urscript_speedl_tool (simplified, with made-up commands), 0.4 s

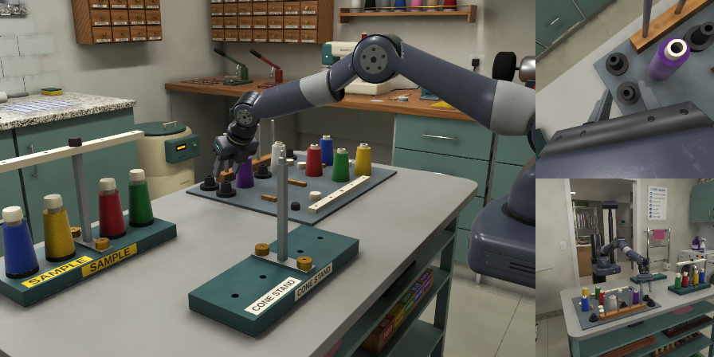R -117 395 1304, -32 83 45, 82 0 58, 49. Base. Camera 1274, 0 31 95, 100 1 0

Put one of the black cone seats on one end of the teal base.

speedl(in_tool([-0.010, 0.001, 0.015, 0.00, 0.00, 0.00]), a=5)
rq_move(142)
set_base([0.000, 0.000, 0.000])
